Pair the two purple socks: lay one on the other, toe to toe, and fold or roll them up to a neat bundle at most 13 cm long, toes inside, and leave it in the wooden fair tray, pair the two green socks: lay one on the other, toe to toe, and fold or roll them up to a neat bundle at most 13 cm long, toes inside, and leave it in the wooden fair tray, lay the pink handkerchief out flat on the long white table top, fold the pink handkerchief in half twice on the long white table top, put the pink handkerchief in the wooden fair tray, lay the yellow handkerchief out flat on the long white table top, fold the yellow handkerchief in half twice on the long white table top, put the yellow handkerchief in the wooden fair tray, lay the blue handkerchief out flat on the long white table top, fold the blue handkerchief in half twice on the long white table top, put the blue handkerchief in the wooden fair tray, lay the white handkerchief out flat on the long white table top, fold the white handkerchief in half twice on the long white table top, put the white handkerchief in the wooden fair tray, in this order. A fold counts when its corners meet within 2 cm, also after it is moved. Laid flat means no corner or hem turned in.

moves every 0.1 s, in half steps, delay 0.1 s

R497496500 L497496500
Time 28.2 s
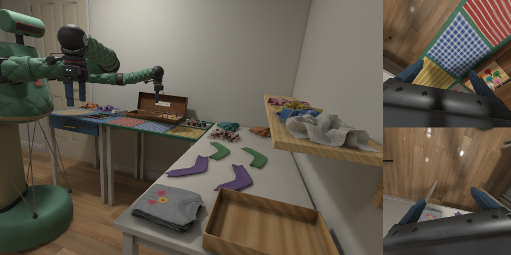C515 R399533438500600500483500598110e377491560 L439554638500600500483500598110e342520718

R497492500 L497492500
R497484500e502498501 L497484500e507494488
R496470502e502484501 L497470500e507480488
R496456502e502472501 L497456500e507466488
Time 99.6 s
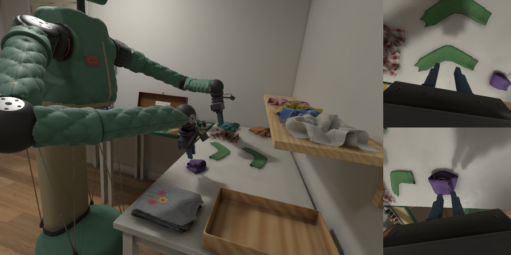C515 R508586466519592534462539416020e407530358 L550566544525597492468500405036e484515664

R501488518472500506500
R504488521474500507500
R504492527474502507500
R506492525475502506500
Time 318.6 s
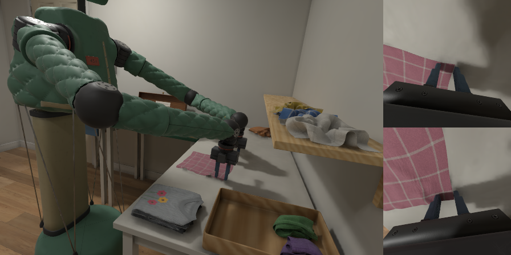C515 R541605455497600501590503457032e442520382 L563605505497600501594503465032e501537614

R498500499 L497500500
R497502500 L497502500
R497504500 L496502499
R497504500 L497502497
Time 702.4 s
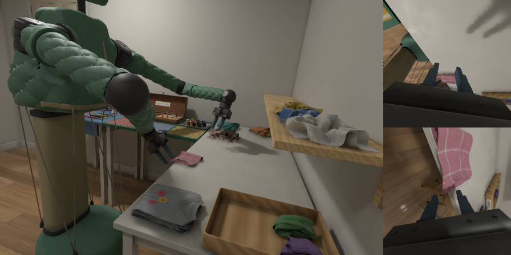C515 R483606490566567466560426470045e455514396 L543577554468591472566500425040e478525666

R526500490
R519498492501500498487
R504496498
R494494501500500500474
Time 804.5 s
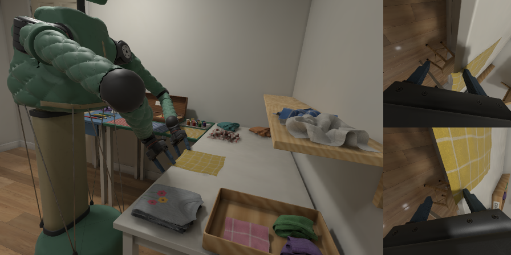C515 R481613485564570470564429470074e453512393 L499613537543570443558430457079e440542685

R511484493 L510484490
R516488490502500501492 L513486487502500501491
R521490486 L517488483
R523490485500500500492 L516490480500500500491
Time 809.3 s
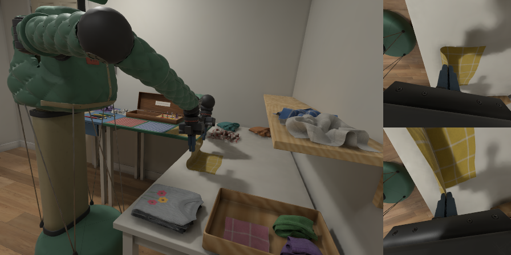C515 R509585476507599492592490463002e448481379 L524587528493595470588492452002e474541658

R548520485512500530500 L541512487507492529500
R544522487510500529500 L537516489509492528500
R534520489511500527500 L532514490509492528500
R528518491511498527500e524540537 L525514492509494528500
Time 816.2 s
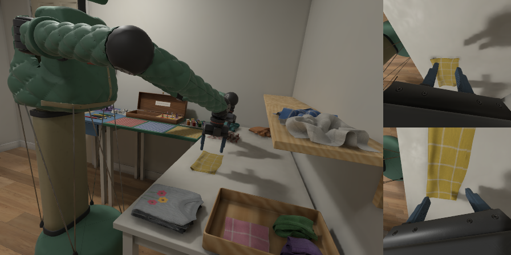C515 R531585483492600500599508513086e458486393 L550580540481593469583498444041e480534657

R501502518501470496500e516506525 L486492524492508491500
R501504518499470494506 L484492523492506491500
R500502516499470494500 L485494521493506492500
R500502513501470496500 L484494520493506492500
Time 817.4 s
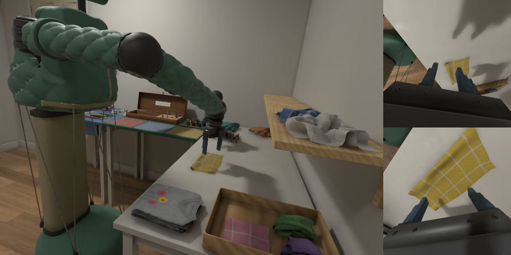C515 R533591493498600499570502572099e463489400 L536580556494589456571473435044e460525682

R500518510501470498500 L461502523492506491500
R499520507501472498500 L462502521492506491500
R499520507501470498500 L468502518492508491500
R499518504501470498500 L472500513493508489503
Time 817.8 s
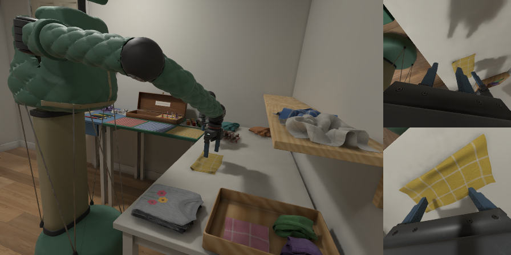C515 R533595495499600500555501584100e463491402 L529581560498588452566465434044e455520688

R499518504501472498500 L480498509493506489500
R499518502501472498500 L486496504493506492500
R499518502500482500500 L493496502497504495500
R498518499500492500500 L497498500498500499503
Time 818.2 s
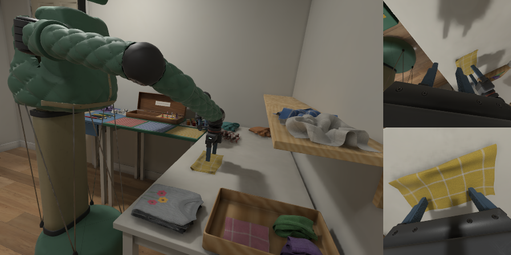C515 R534600496500600500534500594100e464494404 L525582563501585447560457432044e450515693

R498518499 L498498499
R497518497500498500500 L498498499500500500500
L497496497
hold
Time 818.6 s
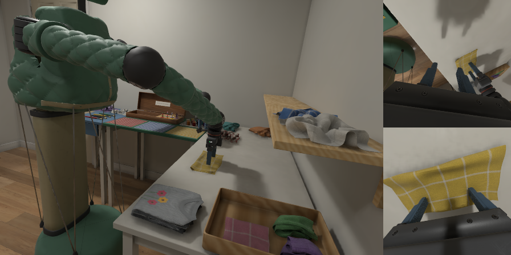C515 R534605496499600500532500595100e464497404 L525582563501585447560456433047e450515693

R497496500
hold
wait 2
R498498499
R498500499
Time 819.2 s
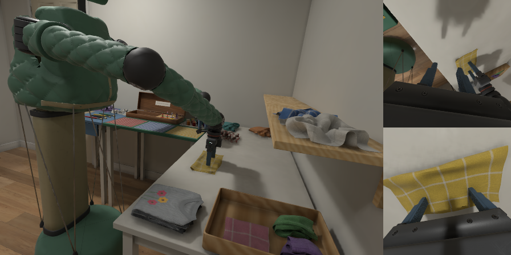C515 R534605497499600500532500595100e464497404 L525582563501585447560456433047e450515693

R498502499
R496502499
R496502499
R498502499
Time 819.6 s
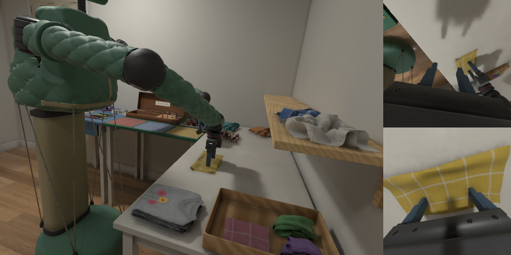C515 R533606497499600500532500595100e464497405 L525582563501585447560456433047e450515693

hold
R498502499
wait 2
R498502499500506500500
R497502497500516500500
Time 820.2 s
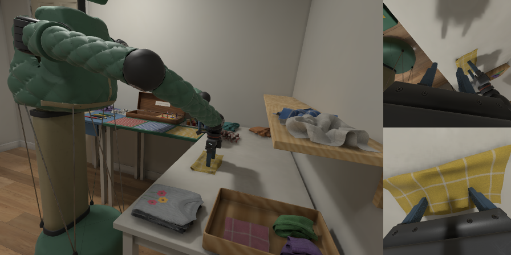C515 R534606497499600500532500595100e464498405 L525582563501585447560456433047e450516693

R497502497500524500500
R495502496498526499500
R494500498498528499500
R494502498500528500500
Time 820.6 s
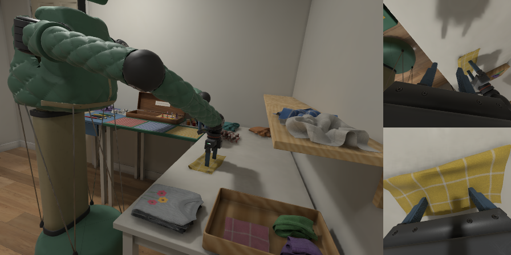C515 R534606497500600500545500590100e464498405 L525582563501585447560456433047e450516693

R495502496500526500500
R494502498500526500500
R493502499500528500500
R493500499500530500500
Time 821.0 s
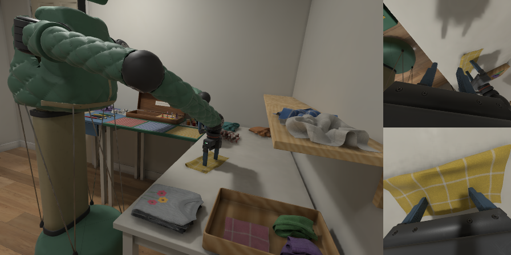C515 R533606496500600500560500580100e463499404 L525582563501585447560456433047e450516693

R491502498500530500500
R491502498500528500500
R491502498500528500500
R492502501500530500500
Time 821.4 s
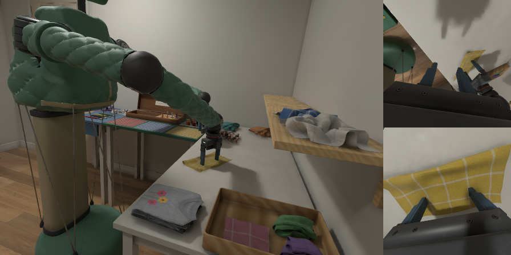C515 R532606496500600500577500564100e463499403 L525582563501585447560456433047e450516693

R490502500500528500500
R490502500500528500500
R490502500500528500500
R489502501500530500500
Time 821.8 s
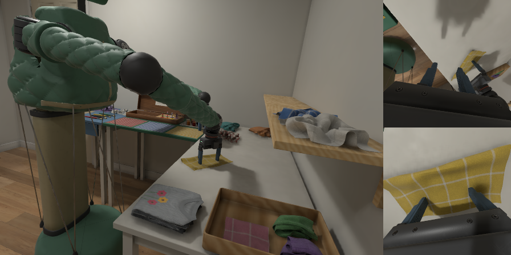C515 R531606497500600500588500548100e462500403 L525582563501585447560456433047e450516693

R487502500500530500500
R487502500500530500500
R487502500500528500500
R487502500500528500500
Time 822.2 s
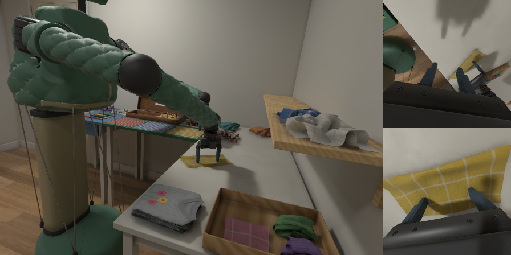C515 R529606497500600500596500528100e461501402 L525582563501585447560456433047e450516693

R486502502500528500500
R486502502500528500500
R486502502500528500500
R486502502500526500500
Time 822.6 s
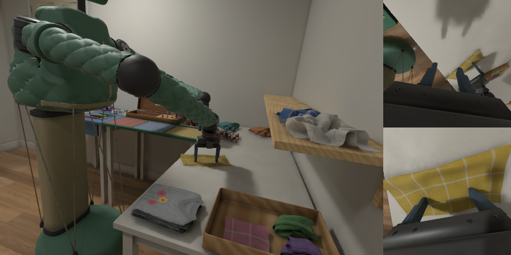C515 R527606498500600500600500509100e461502401 L525582563501585447560456433047e450516693

R486502504500524500500
R486502504500524500500
R486502504500524500500
R485502503500524500500
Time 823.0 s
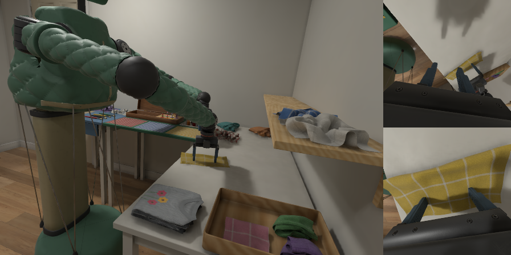C515 R525606498500600500600500494100e460503400 L525582563501585447560456433047e450516693

R485502503500524500500
R485502503500524500500
R486502504500520500500
R486502504500514500500
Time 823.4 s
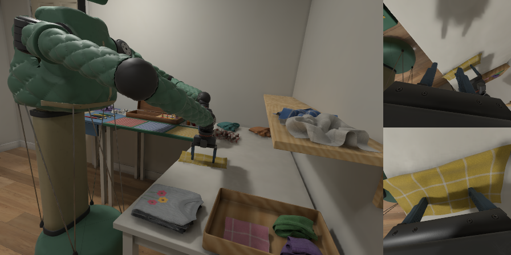C515 R523606499500600500597500476100e460505400 L525582563501585447560456433047e450516693

R487502503500510500500
R486502502500508500500
R486502502500506500500
R487502503500506500500
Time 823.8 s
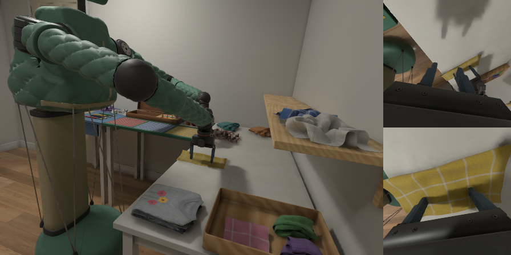C515 R521606500500600500595500470099e459505399 L525582563501585447560456433047e450516693

R489502501
hold
R496502499500502500500
hold
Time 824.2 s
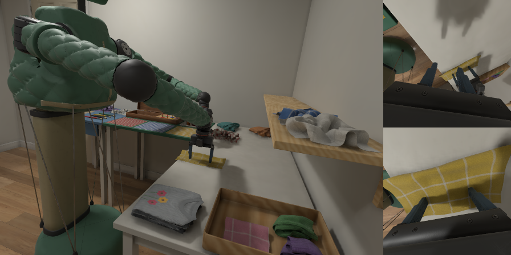C515 R520606501500600500594500467100e459505399 L525582563501585447560456433047e450516693

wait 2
R493502499
R490502500
R489502501
R489502501
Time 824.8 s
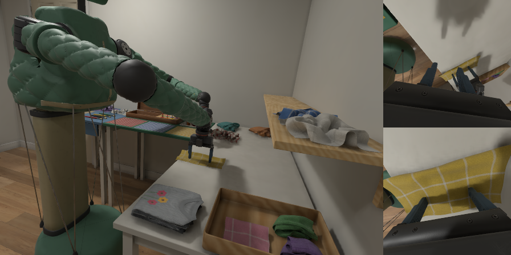C515 R519606501500600500594500467099e459505399 L525582563501585447560456433047e450516693

hold
R494502498
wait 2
R497496497
R495490496
R497482497
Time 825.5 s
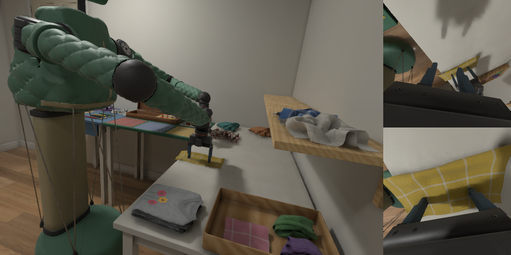C515 R519606501500600500594500467100e459505399 L525582563501585447560456433047e450516693

R496478499500500497491 L496496499498500499500
R492474501497500487500 L491498495495500496500
R483470502493502477481 L485502490492500491500
R468466505490504471500 L474504484490500490500
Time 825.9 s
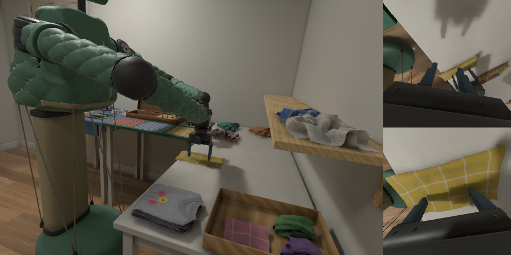C515 R518602501506600498594494467089e459501397 L524582562503583445559454434047e448515694

R454464506491504470490 L462506480490500490500
R442464508491504470500 L455510474489500491500
R438468507491504470490 L451512468488500490500
R441474506491502470500 L451514465488500490500
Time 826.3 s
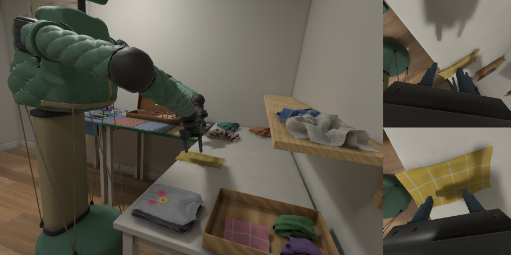C515 R508595503527596491589472465061e458497394 L516584558509578439555445437047e445514696

R443480503490502471494 L450514463489500491500
R445492502490502471500e507508513 L453514457490500490500
R446500500491502472495e507514516 L453514450490500490503
R448508497493502474500e505524517 L451516443491500492500
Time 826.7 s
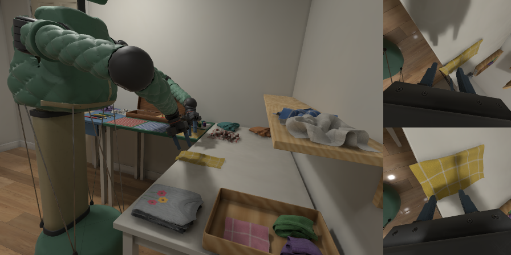C515 R496592504547587485580451466049e459498396 L507588549514572433551436442047e442520695

R450514495493500474495e505528519 L451516437491500492500
R455518495491500472500 L450520434491500492500
R464522497491500472500 L453522437490500490500
R476526498494500479500 L458532443492500491500e485574467
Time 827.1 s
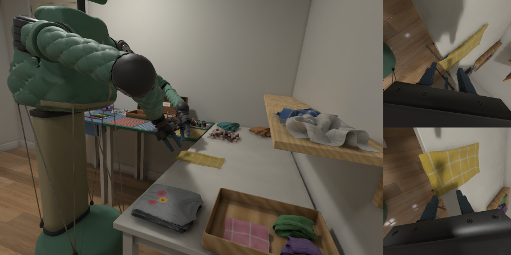C515 R488595503561577480570436469045e459503398 L498591538518567428548430446050e441530691

R483528502496500486500 L463536450492500494500e487566469
R492520501 L477524468
hold
R497498497
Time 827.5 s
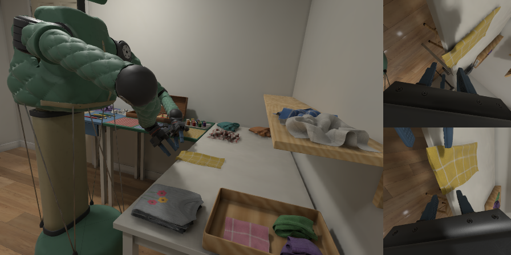C515 R484601503569569478563428471045e460509403 L491598528521563425544426450050e437543686

hold
hold
hold
R500510503500500500503 L498516496500500500503
R503522505500500500506 L498532493501500498504
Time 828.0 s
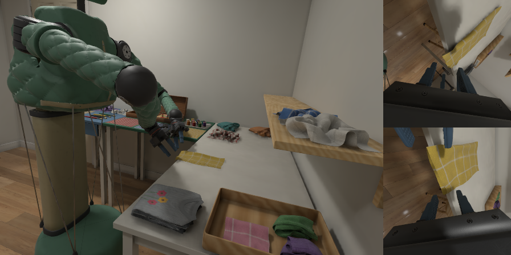C515 R484601503569569478563428471045e460509402 L491598528521563425544426450050e437543686

R503526505 L498536490
R506520502 L502526488
R513514497 L508518486
R519510492 L518510481
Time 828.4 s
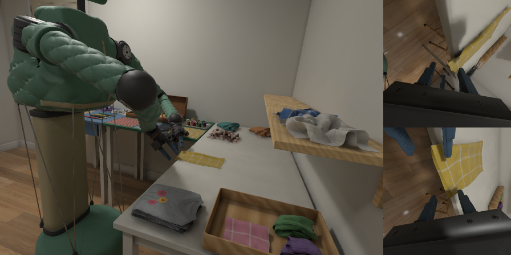C515 R486606504569569478563428471051e460513404 L492606526521563425544426450054e436549683

R530506488 L526506477e527518473
R537504486 L532506477e531516471
R533502488 L528502479
R523500490500500500493 L521500484500500500491
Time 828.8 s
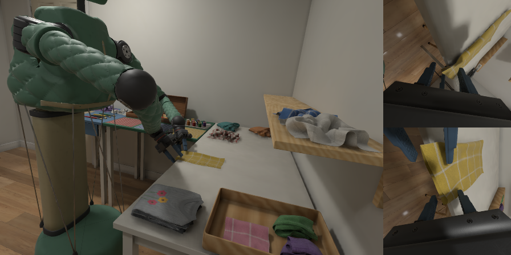C515 R493608502569569478563428471051e459512403 L498608522521563425544426450054e439551679

R508492496 L508492493
R498486499500500500486 L500486500500500500482
R494482501 L495482503
R494478501500500500493 L497470503498500499490
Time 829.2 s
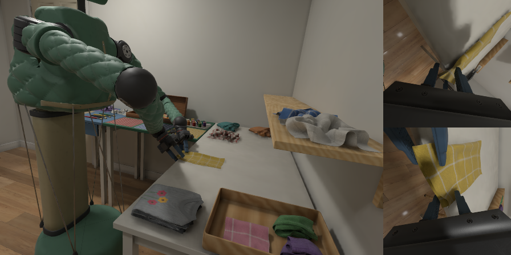C515 R495607501569569478563428471037e459510402 L499608521520563425545426449038e441553677

R492482501 L496476505500500497492
R493484499500500500493 L499478504500500497493
R492488501e505492504 L496486505
R492492504500500500489 L495488503498500499486
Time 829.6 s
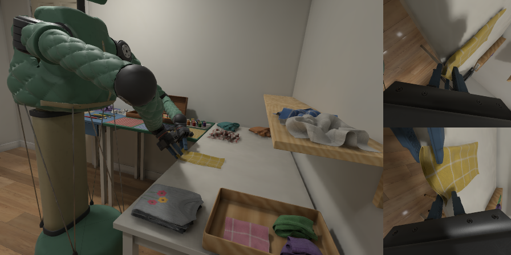C515 R494603501568569478563428471023e460509402 L499604522520563425544426449022e441551678

R489498504 L491498505
R487502503501500498494 L489504507500500500489
R487506503501500498494 L491506505
R490506502 L492506504
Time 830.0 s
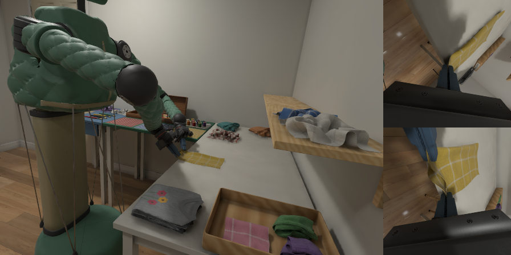C515 R492604502569569478563428471003e460509403 L498604523520563425544426450002e440549680

R493504502 L493504502
hold
hold
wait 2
R500490497502500504500 L500490500503498503500
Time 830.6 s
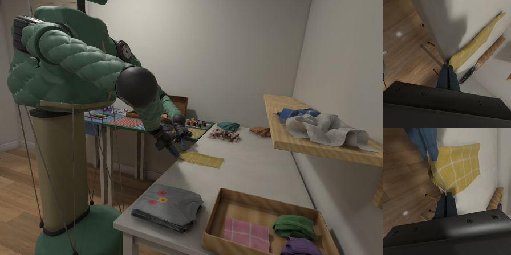C515 R491605503569569478563428471003e460510403 L497605524520562425544425450002e439549680

R503482497502500507500 L501482498506498505500
R505476497504500508500 L505476497508498506500e524494489
R508476496504500508500 L509474495508498506500e528494487
R512474494504500508500 L513472493508498506500e530494485
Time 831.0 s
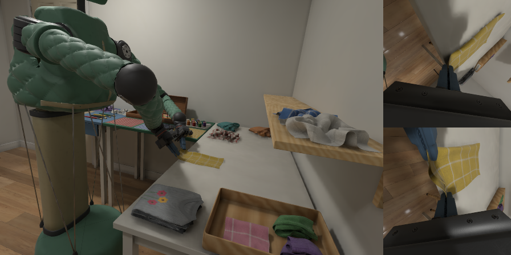C515 R492602502565573480566432470003e459506400 L498601524519566427547429448002e442548679

R513474493505500509500 L513472493508496509500
R516470493507498513500 L516468493510496513500
R519470489509498518500 L520466491513494518500
R524468489511498522500 L526466487516494521500
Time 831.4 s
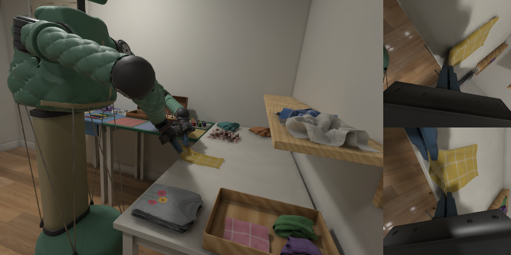C515 R496596501559579483572439468003e458500395 L502596522515572432554436445002e449548676

R527468489512500523500 L531464487516494521500
R531468487512500523500e490464477 L533466488516494521500
R530470488511498522500e494462482 L531470487515492520500
R528476487511498522500 L530476488515492523500
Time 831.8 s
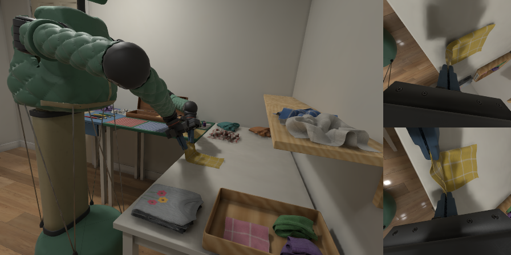C515 R502591499545589490581454464003e456492390 L509589520506581442565452441002e458548667

R528480487511498524500 L531478487514492524500
R528482487513500526500 L534480486516492525500
R530484488513500526500 L534482486516490525500
R530486488514498524500 L533486488514490524500
